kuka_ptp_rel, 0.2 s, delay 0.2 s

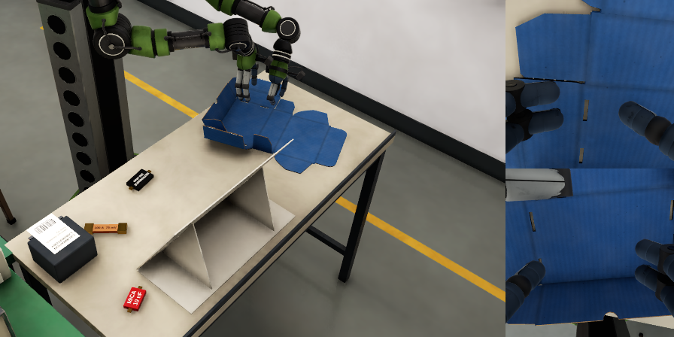R joints -27 2 94 33 -74 110, 459 26 926, 12 -2 -99, 2 -100 3, 75, tips 0 -46 146, 12 45 147, -12 45 146. L joints -4 12 67 43 -79 86, 526 109 844, 0 -4 -100, 1 -100 4, 41, tips 0 30 129, 12 -30 130, -12 -27 130. Torso joints 784. Base. Camera 941 -1391 2012, -22 69 -69, 93 35 5

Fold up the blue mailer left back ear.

R: PTP_REL {A1 3.27, A2 -3.78, A3 0.88, A4 1.59, A5 1.53, A6 -5.21}
R: GRIP(74.4)
L: PTP_REL {A1 1.90, A2 1.00, A3 -1.90, A4 0.61, A5 -0.48, A6 -2.36}
L: GRIP(40.0)
L: SET_thumb({thumb_x 0.0, thumb_y 2.2, thumb_z 1.4})
L: SET_index({index_x 0.0, index_y -1.3, index_z 0.2})
L: SET_middle({middle_x 0.0, middle_y -1.3, middle_z 0.1})
